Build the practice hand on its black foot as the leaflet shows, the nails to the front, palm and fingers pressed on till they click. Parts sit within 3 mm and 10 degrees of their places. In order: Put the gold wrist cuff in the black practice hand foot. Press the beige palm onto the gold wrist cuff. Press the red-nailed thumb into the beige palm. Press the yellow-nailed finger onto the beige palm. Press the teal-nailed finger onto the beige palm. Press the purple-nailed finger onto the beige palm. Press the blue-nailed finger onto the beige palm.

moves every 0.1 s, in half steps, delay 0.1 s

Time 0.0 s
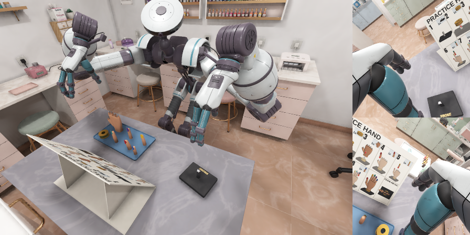C539 R394581416501600500446500416119t521487652i530630654m506630655e341594504 L519588348500600501554499584119t521514652i530370654m506370654e597617409

hold
R500496500 L500496500
R500488500e501486504 L500488500e502488502
R502476502e503474504 L500476502e505474503
R502464502e503464506 L502464502e505462505
R503456504e506462503 L502456502e503456504
R500446500e508454501 L500446500e498450502
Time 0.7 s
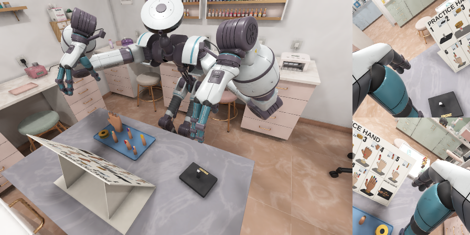C539 R394577416501600500446500416119t521487652i530630654m506630655e342590505 L519584348500600501554499584119t521514652i530370654m506370654e597613410

R500440500e508450499 L500438500498500500500e496446499
R498448500e506454501 L500446500e496454501
R500452500498500500500e506458501 L500452500e498456502
R500454500e506458503 L500456500e500456502
R500458500e505460503 L500460500e501458504
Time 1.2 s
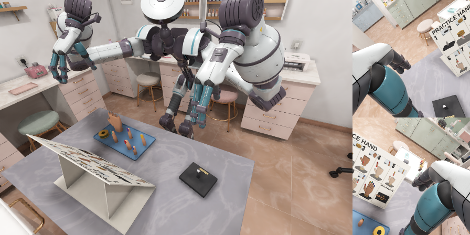C539 R394563416501600500446500416119t521487652i530630654m506630655e344578505 L519570348500600500554500584119t521514652i530370654m506370654e596600410

R500456500e506458501 L500456500e500456502
R500458500e506460501 L500458500e501458504
R500454500e506458501 L500454500e500456502
R500458500e506460501 L500458502e498460502
R500458500e506462501 L500456502e498458502
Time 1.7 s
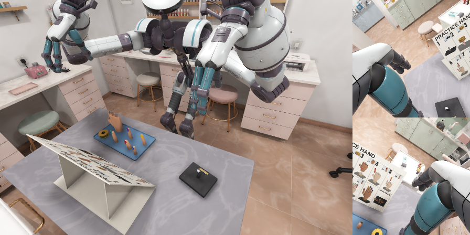C539 R394552416501600499446500416119t521487652i530630654m506630655e345568505 L519559348500600500554500584119t521514652i530370654m506370654e596589410

R500456500e506460501 L500456500e501456504
R500456502e506460503 L500456500e501456504
R500456502500500502500e508460503 L500456500e501456504
R500456500e508460503 L500456500e501456506
R500452500e510458503 L500454500e501452506
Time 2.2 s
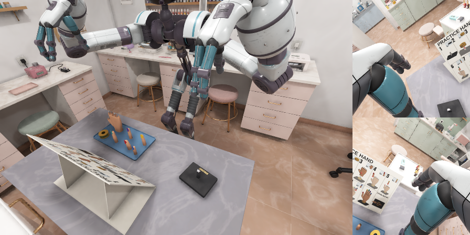C539 R394541417500600499446500416119t521487652i530630654m506630655e347558506 L519548349500600500554500584119t521514652i530370654m506370654e596578411

R500456500e511460505 L500456500e503454508
R500456500e511462505 L500456500e503452510
R500458500e513464504 L500456500e501452510
R500460500e515466506 L500460500e504454512
R500470498e514470512 L500470498e506458515
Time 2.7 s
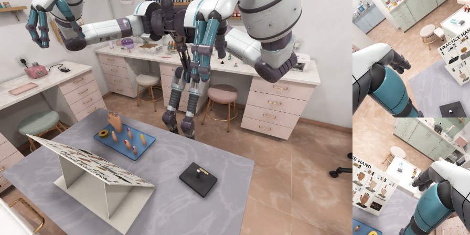C539 R394530416500600499446499416119t521487652i530630654m506630655e349548507 L519536349500600500554500584119t521514652i530370654m506370654e596566413

R499486496e510482511 L500484498e506470513
R497500496502500498500e507496505 L497498496502500500500e503486508
R498510498 Le498500500
hold
L500494500
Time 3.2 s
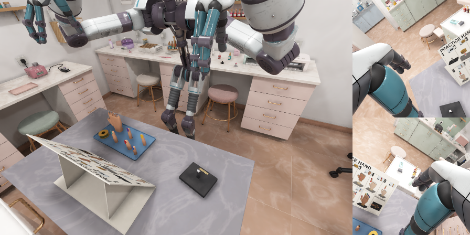C539 R394527416501600500446501416119t521487652i530630654m506630655e352545508 L519534348501600501554499584119t521514652i530370654m506370654e597560415

hold
hold
B500501502
B503505510
B507512525
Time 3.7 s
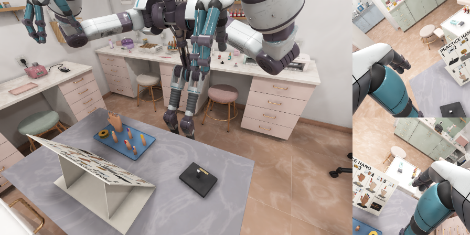C539 R394527416501600500447501415119t521487652i530630654m506630655e352545508 L519533348500600501554499584119t521514652i530370654m506370654e597560415

B511520541
B514528556
B517533566
B518536572
B519537574
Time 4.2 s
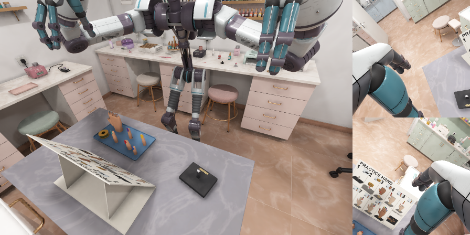C539 R422527391502600500460501408119t521487652i530630654m506630655e367545476 L555533343501600501540499591119t521514652i530370654m506370654e623560420

B518536571
B516532565
B513527555
B511521542
B507513526
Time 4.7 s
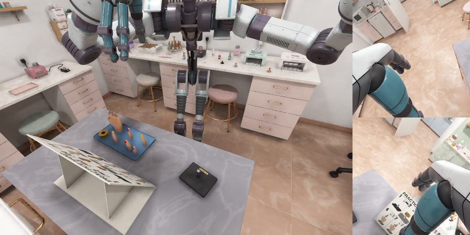C539 R475527361500600501482501402119t521487652i530630654m506630655e401545431 L616534345500600501518499598119t521514652i530370654m506370654e663560437

hold
hold
hold
hold
hold
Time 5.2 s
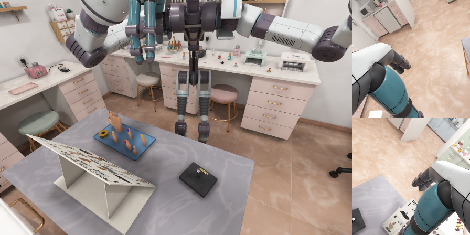C539 R484526357501600501487501401119t521487652i530630654m506630655e408544423 L626533348500600501514499599119t521514652i530370654m506370654e670560441

R509500497
hold
hold
hold
hold
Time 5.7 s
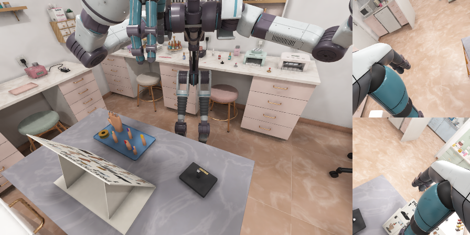C539 R485526357501600501487501401119t521487652i530630654m506630655e408545423 L627533348500600501513499599119t521514652i530370654m506370654e670560441

hold
E489502
E463506
E428512
E395517
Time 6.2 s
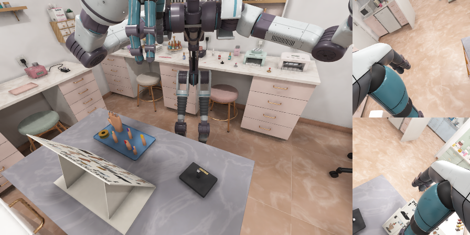C539 R485526357501600501487501401119t521487652i530630654m506630655e408545423 L627533348500600501513499599119t521514652i530370654m506370654e670560441

E373521
E368521
E381519
E410514
hold
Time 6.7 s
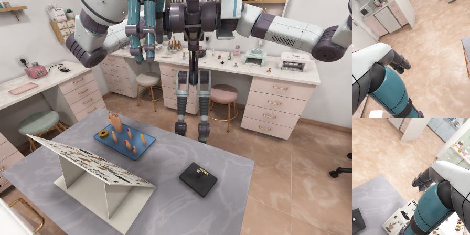C539 R485526357501600501487501401119t521487652i530630654m506630655e408545423 L627533348500600501514499599119t521514652i530370654m506370654e670560441

hold
hold
hold
hold
hold
hold
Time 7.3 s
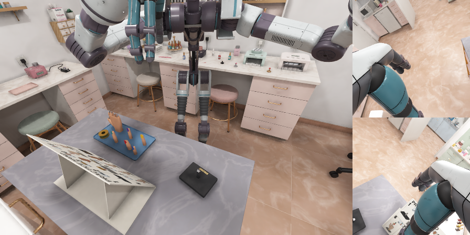C539 R485526357501600501487501401119t521486652i530629654m506630655e408545423 L627533348500600501514499599119t521514652i530370654m506370654e670560441

hold
Ri501500500
Ri502500500m501500500
Ri503500500m503500500
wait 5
R488496507500498500500t500502501i501495501m500497500e479486512 L486516496498504501500t500498501i500502501m500503500e511498515
R475498516500496500500t500506501i501491501m500494500e454472528 L470534492495508503500t500494501i500506501m500506500e519500526
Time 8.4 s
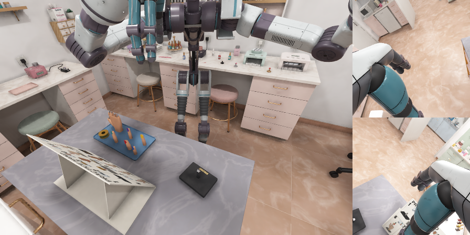C539 R485526357501600501487501401119t521486652i533629654m509630655e408545423 L627533348500600501514499599119t521514652i530370654m506370654e670560441

R450520530500494500500t500509501i500489500m500491500e414468560 L448558490494514506500t500491501i500509501m500509500e516520528
R433550544500490500500t500511501i500490500m500490500e386474587 L433570487491520508500t500490501i500509500m500510500
R418568550499488498500t500511501i500490500m500489500e375482609 L424584483489524509500t500490500i500509500m500511500
R417576551501488497500i500495500m500489500e390506610 L422586480489522509500t500490500i500510500m500511500
R418574551501488497500i500495500m500495500e408528606 L425586480489522509500t500490500i500510500m500511500e476574507
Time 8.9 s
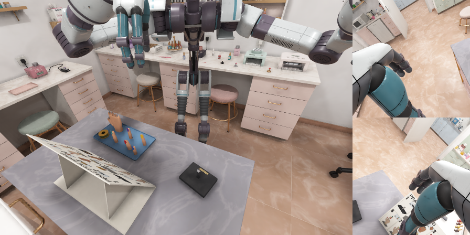C539 R473534365500600500493500400096t522499655i534613655m509617654e387538439 L614547344496600495526506596097t522501654i530384655m506383654e672566446

R421576551502488499500t500501498i500496500m500495500e423548603 L427588481489524509500t500490500i500510500m500510500e471578505
R423574550502490499500t500504499m500496500e433554602 L429588480489524509500t500489500i500510500m500510500
R424572549502490499500t500502499 L429582480489522509500t500491500i500504500m500505500
R423574550500488500500t500504500 L427582481487522510500t500498500i500504500m500505500
R419574552500488500500i500498500m500498500 L426586482487524510500t500498500i500503500
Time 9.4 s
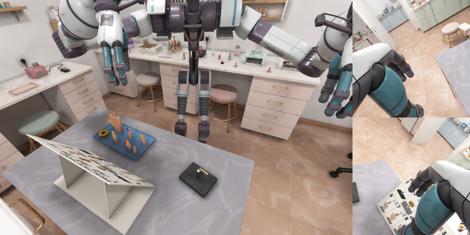C539 R453553377500600500503500400082t522506653i534607655m509608654e368548465 L595569339487598487544517588066t522485653i530399655m506399654e665583448

R419574552500488500500t500502500i500499500m500499500 L426588482489524509500t500499500i500502500m500501500
R421574551502488499500t500501500i500501500 L426588482489524509500t500501500i500501500m500501500
R421576551502488499500i500501500 L426588479489524509500t499500500
R421574551502488499500 L426590479488524511500t500496500i500504500m500502500
R419574552500490500500 L426586479487524510500t500499500i500501500m500501500
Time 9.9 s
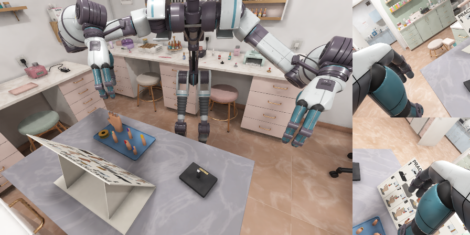C539 R433572390500600500514500401079t522508653i534607655m509607655e355550498 L576590334476595481559530575062t522484653i530401655m506401655e656599449

R419574552500490500500 L426588479489524509500t500499500m500499500
R421574551500488500500 L426588479489522509500m500499500
R421574551500488500500 L426590479489522509500
R421576551502488499500 L426590479489522509500
R419574552502488499500 L426586478487524510500
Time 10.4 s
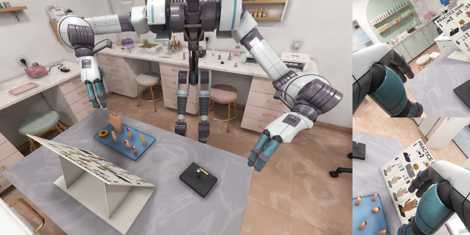C539 R413590402499600500524500403079t522508653i534607655m509607655e351539528 L556612329464591478570542558060t521482653i530402655m506402655e643612449

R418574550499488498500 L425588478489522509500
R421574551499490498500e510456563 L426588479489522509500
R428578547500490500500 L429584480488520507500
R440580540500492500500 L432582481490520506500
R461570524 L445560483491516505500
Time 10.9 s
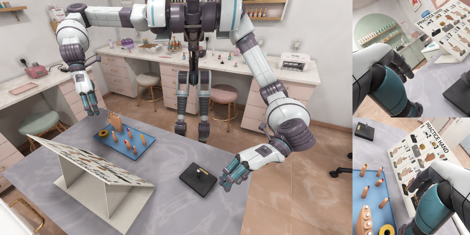C539 R394609415500600500533500406079t522508653i534607655m509607655e353527544 L537634324453585478576552538060t521482653i530402655m506402655e625623445

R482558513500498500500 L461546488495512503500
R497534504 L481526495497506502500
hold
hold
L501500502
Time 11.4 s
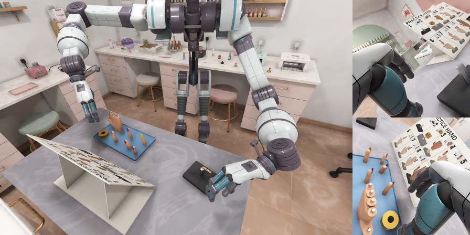C539 R388621418500600499535499406079t522508653i534607655m509607655e353526545 L528644321448583478578556528060t521482653i530402655m506402655e615626442

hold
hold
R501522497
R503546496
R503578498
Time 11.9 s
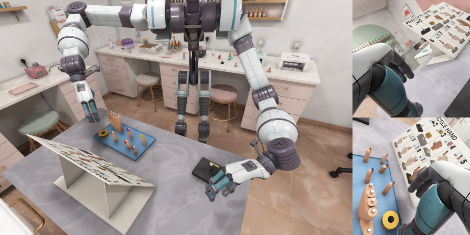C539 R389622418500600499535499406079t522508653i534607655m509607654e353526545 L528643322448583478578556529060t521482653i530402655m506402655e615626442

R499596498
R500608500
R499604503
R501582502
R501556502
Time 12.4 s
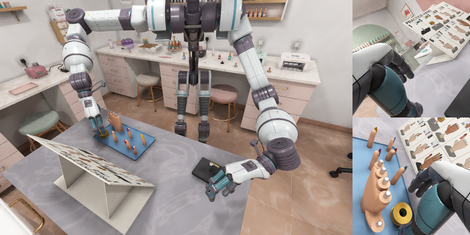C539 R389645418500600500535500406079t522508653i534607655m509607655e351536537 L528644322448583478578556529060t521482653i530402655m506402655e615626442

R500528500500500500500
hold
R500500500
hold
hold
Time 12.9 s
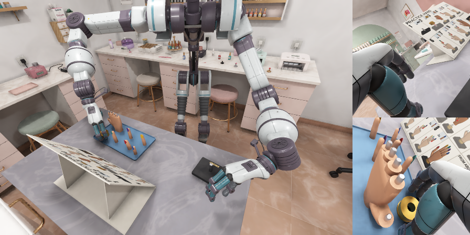C539 R389653418500600500535500406079t522508653i534607655m509607655e351539535 L528643322448583478578556529060t521482653i530402655m506402655e615626442

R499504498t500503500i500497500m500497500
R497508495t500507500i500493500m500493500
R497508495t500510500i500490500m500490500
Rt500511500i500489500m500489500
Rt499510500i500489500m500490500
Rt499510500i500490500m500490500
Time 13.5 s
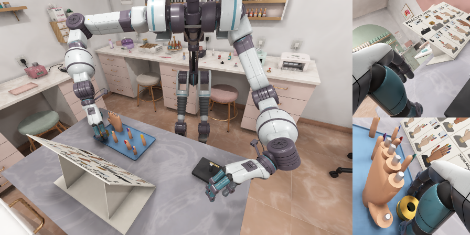C539 R389654417500600500535500406059t522518653i534597655m509596655e351540534 L528644322448583478578556529060t521482653i530402655m506402655e615626442

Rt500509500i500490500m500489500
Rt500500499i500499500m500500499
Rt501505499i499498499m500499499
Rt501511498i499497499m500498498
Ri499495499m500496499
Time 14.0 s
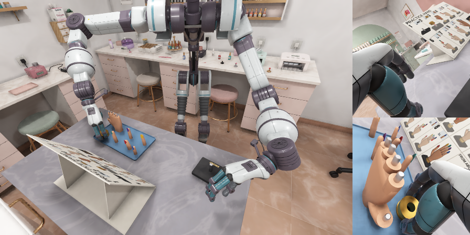C539 R389654417500600500535500406048t521522653i534590655m509590654e351540534 L528644322448583478578556529060t521482653i530402655m506402655e615626442

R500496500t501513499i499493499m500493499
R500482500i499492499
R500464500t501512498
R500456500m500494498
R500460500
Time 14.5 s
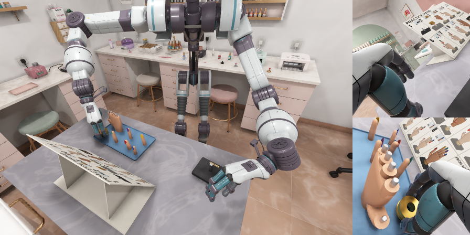C539 R388649417500600500535500406046t521523653i534589655m509589655e351539535 L528644322448583478578556529060t521482653i530402655m506402655e615626442

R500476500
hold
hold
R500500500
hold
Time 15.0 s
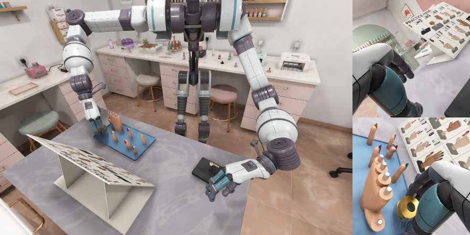C539 R388645417500600500535500406046t521523653i534589655m509589655e351536537 L528644322448583478578556529060t521482653i530402655m506402655e615626442

R500488500 L509498504500498500500
R502468499 L526498513500494500500
R509440495 L549498525500490500500
R524416489500504500500 L566500536500486500500
R546412479500508500500 L568498535500486500500
R571428467500510500500 L555500529500490500500
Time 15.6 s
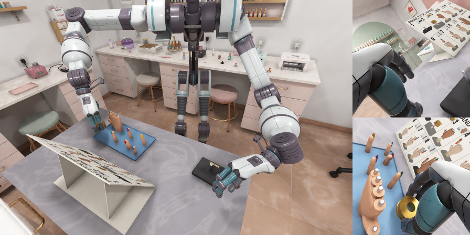C539 R390635416500600500535500406046t521523653i534589655m509588655e351532539 L537643326450583475576556534060t521482653i530402655m506402655e623627449

R590458456500512500500 L532500516500494500500
R600482449500516500500 L513502507
R604496448500518500500e499570425
R607500449500516500500
R609498448500516500500
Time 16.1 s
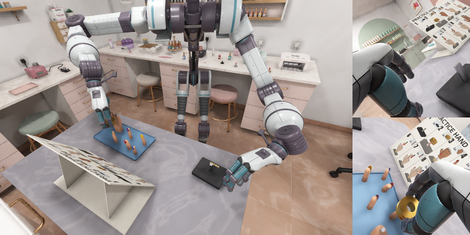C539 R412625406500600500523500403046t521523653i534589655m509589655e351542529 L544643330452583472574556538060t521482653i530402655m506402655e629628456

R609506453500516500500
R607504449497516499500
R607502449497516499500e533580392
R607504449500516500500e543578384
R607502449500516500500e552576381
